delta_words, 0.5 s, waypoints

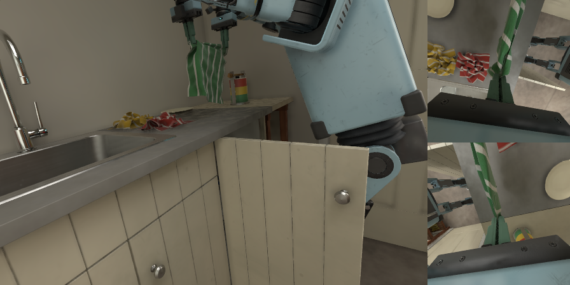R 72 -153 1111, -4 100 -7, -82 1 57, 3. L -65 -154 908, 5 100 8, 82 0 -57, 3. Base. Camera 1064, -3 26 96, 99 12 0

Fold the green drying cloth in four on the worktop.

R right 64 down 29 near 25 tipaway 0 close 3 L right 63 down 30 near 24 tipaway 0 close 3 B499500500
